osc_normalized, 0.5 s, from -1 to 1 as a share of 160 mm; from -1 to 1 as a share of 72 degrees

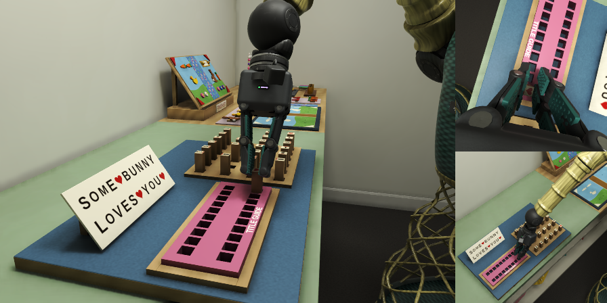R 734 199 853, 19 38 -91, 91 -42 2, 15. Camera 866 703 1036, -16 -94 -30, -99 16 1

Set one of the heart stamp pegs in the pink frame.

[-0.001, -0.001, -0.025, 0.000, 0.000, 0.000, 0.86]
